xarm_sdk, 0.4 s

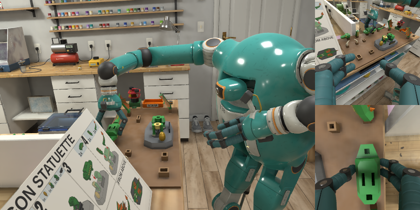R 554 -209 934, 11 19 -98, 87 -50 0, 45, tips 0 -31 145, 12 32 147, -12 32 147. L 383 202 1062, 36 -83 -43, -91 -41 4, 50, tips 0 34 146, 12 -33 147, -12 -33 147. Base. Camera 776 667 1372, -41 -84 -36, -89 45 -5
right.set_servo_cartesian([553.6, -209.4, 934.0, 180.0, -12.4, 60.0])
right.set_gripper_position(306)
right.move_thumb(0.0, -31.0, 145.4)
right.move_index(11.5, 31.5, 146.9)
right.move_middle(-11.5, 31.6, 146.7)
left.set_servo_cartesian([383.2, 201.7, 1061.6, 174.5, -64.3, -60.7])
left.set_gripper_position(339)
left.move_thumb(0.0, 34.3, 145.7)
left.move_index(11.5, -33.1, 146.6)
left.move_middle(-11.5, -33.1, 146.6)
base.move(0.0, 0.0, 0.0)

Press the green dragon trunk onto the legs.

right.set_servo_cartesian([553.5, -209.4, 938.4, 180.0, -12.4, 60.0])
right.set_gripper_position(182)
right.move_thumb(0.0, -0.4, 134.0)
right.move_index(11.5, 6.1, 139.6)
right.move_middle(-11.5, 7.1, 139.4)
left.set_servo_cartesian([383.1, 201.7, 1061.6, 174.5, -64.3, -60.7])
left.move_thumb(0.0, 34.4, 145.9)
left.move_index(11.5, -32.9, 147.0)
left.move_middle(-11.5, -32.9, 147.0)
base.move(-0.1, 0.1, 0.0)
